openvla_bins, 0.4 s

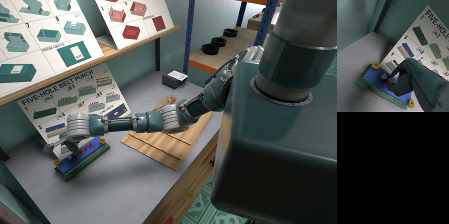R -383 159 792, -3 75 66, -79 -42 45, 10, tips 15 29 124, 15 65 126, 7 43 70, -9 41 63, -22 40 56. Base. Camera 736, 3 -75 -66

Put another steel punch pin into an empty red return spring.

129 126 127 128 128 128 32 128 125 128 128 130 128 128 128 130 128 128 129 128 128 129 128 128 128
